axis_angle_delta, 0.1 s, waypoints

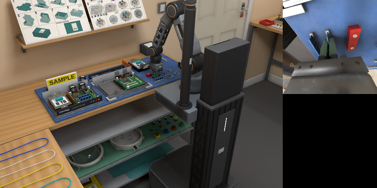R 373 45 899, 0 0 -100, 100 -1 0, 3. Base. Camera -1029 1065 1810, 72 -46 -52, -55 -83 -2

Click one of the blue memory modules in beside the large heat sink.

position: 0.0 0.3 1.2; rotation: 0.19 -0.98 0.00 0.1; gripper: 0.0
base: 0.0 0.0 -0.1
